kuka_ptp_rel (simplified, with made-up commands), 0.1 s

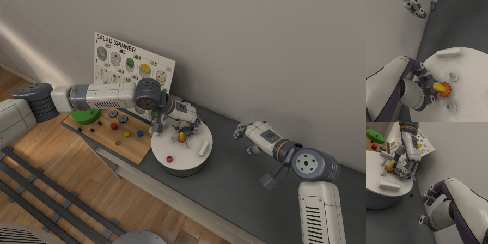R joints 33 46 -27 95 91 -59 -43, 580 -207 198, 17 30 -94, 47 81 35, 27, tips 15 26 124, 24 68 126, 6 68 125, -9 40 66, -21 39 60. L joints 61 26 -73 92 60 -56 7, 567 -10 138, 1 -1 -100, -58 82 -1, 31, tips 15 -22 124, 24 -68 126, 6 -68 125, -10 -43 56, -22 -42 51. Torso joints 811. Base. Camera 241 -194 753, 47 29 -83, 49 -87 -2

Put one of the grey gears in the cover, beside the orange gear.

R: GRIP(26.3)
L: PTP_REL {A1 -0.09, A2 -0.04, A3 -0.03, A4 -0.12, A5 -0.05, A6 0.11, A7 -0.07}
L: GRIP(33.2)
L: SET_thumb({thumb_x -1.3, thumb_y 20.4, thumb_z 4.1})
L: SET_index({index_x 1.4, index_y -11.1, index_z 2.2})
L: SET_middle({middle_x -0.7, middle_y -10.1, middle_z 2.7})
